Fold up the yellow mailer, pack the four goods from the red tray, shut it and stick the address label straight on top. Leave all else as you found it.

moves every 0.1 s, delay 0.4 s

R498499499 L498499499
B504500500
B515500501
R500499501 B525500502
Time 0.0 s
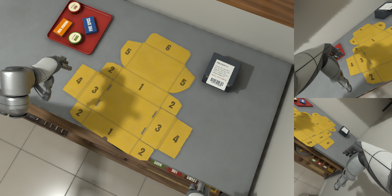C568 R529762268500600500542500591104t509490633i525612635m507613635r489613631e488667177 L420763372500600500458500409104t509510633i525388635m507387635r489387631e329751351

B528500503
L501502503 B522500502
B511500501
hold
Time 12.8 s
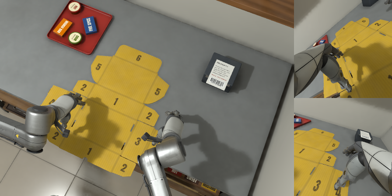C568 R511794339466592518551502586104t509490633i525613635m506612636r489613631e517753219 L429796350498600496458495409104t509510633i525387635m506387635r489387631e335769343

R508507514512499513500 L509505495
R508508515512498513500 L502501498
R508509515513499512500
R508509515513499512500 L499499500500500500500
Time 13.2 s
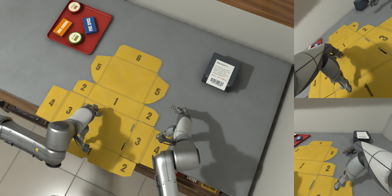C568 R516792345450579534556499583104t509490633i525613635m506612636r489613631e515757217 L445803342499600499458499409104t509510633i525387635m506387635r489387631e349771338

R508509515512499513500
R507508515512498512500
R504507512510499510500
R502505509508499507500
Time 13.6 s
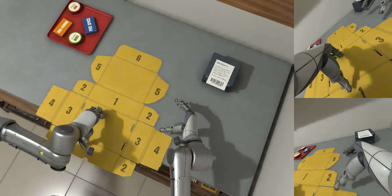C568 R520795352435560546555495584104t509490633i525613635m506612636r489613631e513761223 L447805341500600500458500409104t509510633i525387635m506387635r489387631e351772336

R501501504504500504500
R499499500501500501500
hold
hold
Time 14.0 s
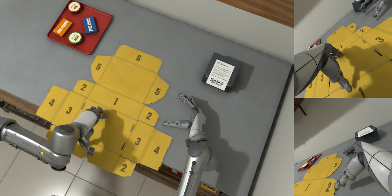C568 R523799359424538553554491584104t509490633i525613635m506612636r489613631e505770235 L448805341500600500458500409104t509510633i525387635m506387635r489387631e351772336

hold
hold
L498499500
hold
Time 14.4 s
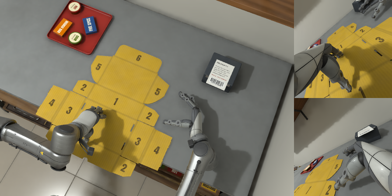C568 R523799360423534554554489584104t509490633i525613635m506612636r489613631e503771238 L447805341500600500458500409104t509510633i525387635m506387635r489387631e351772336

hold
L498499499
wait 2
L500503499
L500508499501500499500
L501510498
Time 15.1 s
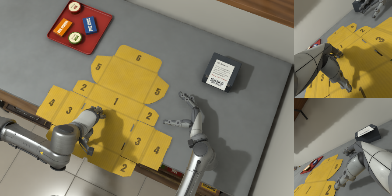C568 R524800360423534554554490584104t509490633i525613635m506612636r489613631e503771238 L447805341500600500458500409104t509510633i525387635m506387635r489387631e351772336

L500509498502500499500
L499505498504500498500
L498503498506500497500
L498502497509500496500
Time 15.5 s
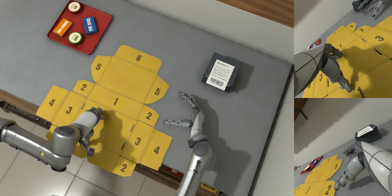C568 R524800360423534554554490584104t509490633i525613635m506612636r489613631e503771238 L447807341500600501458501409104t509510633i525387635m506387635r489387631e350773336

L497502496512500494500e495503500
L497502496513500493500
R498499501 L497502496513500493500m501500500
R493502506500499500500 L497503496514500494500
